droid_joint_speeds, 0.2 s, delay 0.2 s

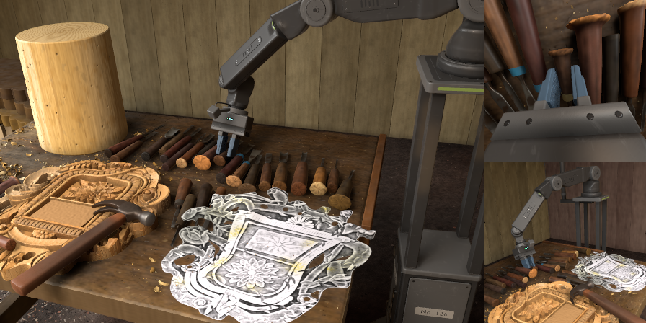R joints 18 92 41 37 52 57, 543 -122 27, 16 45 -88, 98 -19 8, 20. Camera 245 1000 614, 20 -86 -47, -98 -20 -4

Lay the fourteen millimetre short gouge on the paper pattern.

[-0.04, -0.50, 0.60, 0.06, -0.10, -0.05, 0.84]
